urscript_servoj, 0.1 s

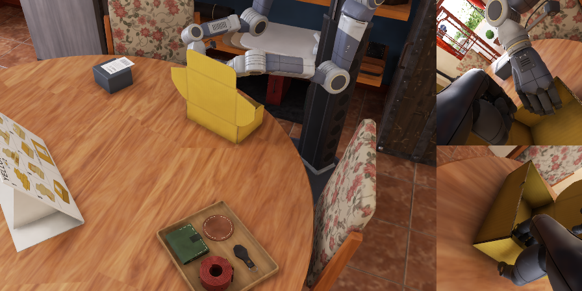R joints 15 20 -18 73 46 -86 -108, 480 -102 41, 28 7 -96, -24 97 0, 24, tips 15 27 124, 21 66 125, 4 67 125, -12 67 121, -27 70 110. L joints 4 20 -21 86 50 -66 -61, 500 -33 148, 23 -28 -93, -27 91 -33, 0, tips 21 -44 80, 17 -48 124, 6 -43 75, -10 -40 67, -22 -39 60. Torso joints 659. Base. Camera 1182 1053 1038, -41 -61 -68, -84 54 2
servoj([0.2622, 0.3560, -0.3187, 1.2767, 0.8052, -1.4962, -1.8815]) # right
rq_move(191) # right
set_thumb([0.015, 0.027, 0.124]) # right
set_index([0.021, 0.066, 0.125]) # right
set_middle([0.004, 0.067, 0.125]) # right
set_ring([-0.012, 0.067, 0.121]) # right
set_little([-0.027, 0.070, 0.110]) # right
servoj([0.0627, 0.3498, -0.3642, 1.5040, 0.8736, -1.1552, -1.0618]) # left
rq_move(255) # left
set_thumb([0.021, -0.044, 0.080]) # left
set_index([0.017, -0.048, 0.124]) # left
set_middle([0.006, -0.043, 0.075]) # left
set_ring([-0.010, -0.040, 0.067]) # left
set_little([-0.022, -0.039, 0.060]) # left
set_torso([0.659])
set_base([0.000, 0.000, 0.0000])

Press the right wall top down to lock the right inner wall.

servoj([0.2650, 0.3450, -0.3191, 1.2888, 0.8014, -1.4986, -1.8813]) # right
rq_move(192) # right
set_thumb([0.015, 0.028, 0.124]) # right
set_middle([0.004, 0.066, 0.124]) # right
servoj([0.0608, 0.3488, -0.3650, 1.5032, 0.8727, -1.1524, -1.0612]) # left
set_thumb([0.020, -0.044, 0.080]) # left
set_index([0.017, -0.046, 0.124]) # left
set_base([0.000, 0.000, 0.0004])
